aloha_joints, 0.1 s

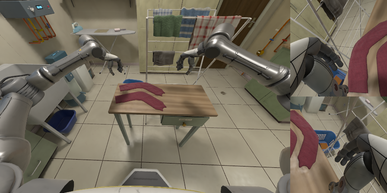R joints 63 63 -43 113 73 -74 29, 670 -219 1061, -1 0 -100, 85 53 -1, 48, tips 14 20 134, 25 83 135, 6 85 135, -11 85 131. L joints 61 55 -45 98 76 -68 9, 730 220 1004, 0 0 -100, -75 66 0, 42, tips 14 -21 134, 25 -79 136, 6 -79 135, -11 -80 131. Torso joints 687. Base. Camera 136 2 1385, 69 2 -73, 3 -100 0
[1.071, 0.968, -0.780, 1.704, 1.325, -1.189, 0.155, 0.41, 0.014, -0.021, 0.134, 0.025, -0.079, 0.136, 0.006, -0.079, 0.135, -0.011, -0.080, 0.131, 1.091, 1.102, -0.755, 1.979, 1.281, -1.285, 0.504, 0.46, 0.014, 0.020, 0.134, 0.025, 0.083, 0.135, 0.006, 0.085, 0.135, -0.011, 0.085, 0.131, 0.687, 0.000, 0.000, 0.000]

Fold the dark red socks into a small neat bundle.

[1.072, 0.942, -0.770, 1.570, 1.447, -1.173, -0.128, 0.33, 0.015, -0.030, 0.133, 0.025, -0.074, 0.135, 0.006, -0.077, 0.134, -0.011, -0.078, 0.131, 1.057, 1.044, -0.781, 1.919, 1.281, -1.215, 0.354, 0.49, 0.013, 0.017, 0.134, 0.025, 0.084, 0.135, 0.006, 0.084, 0.135, -0.011, 0.085, 0.131, 0.687, 0.000, 0.000, 0.000]
